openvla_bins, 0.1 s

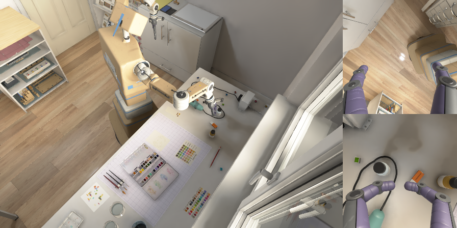R 315 -14 1588, 39 57 72, -20 82 -54, 16, tips 0 -17 130, 0 16 131. L -146 -701 1908, -2 55 84, 16 83 -54, 126, tips 0 75 146, 0 -74 147. Base. Camera 1406, 2 -55 -84

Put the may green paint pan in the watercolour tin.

128 128 128 128 128 128 32 128 128 128 128 128 128 128 128 128 128 128 128 255 128 128 128 128 128 128 139 130 135
